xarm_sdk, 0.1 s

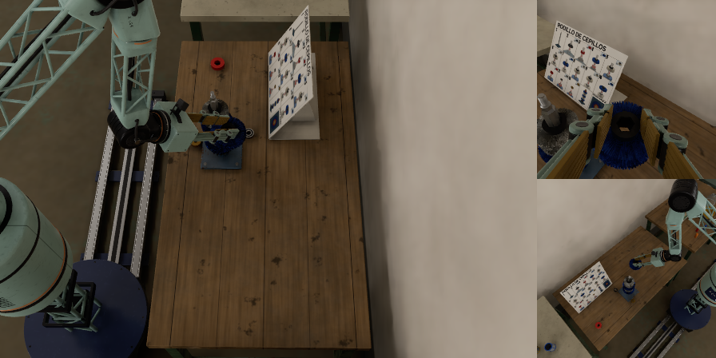R 373 -611 369, 42 -65 -63, -84 -53 -1, 45. Base. Camera -522 -760 1712, 47 1 -88, 1 -100 -1
arm.set_servo_cartesian([373.0, -611.1, 369.4, -179.4, -50.9, -58.1])
arm.set_gripper_position(215)
base.move(0.0, 0.0, 0.0)

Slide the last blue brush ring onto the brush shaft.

arm.set_servo_cartesian([408.4, -596.6, 409.3, -180.2, -50.9, -61.2])
arm.set_gripper_position(168)
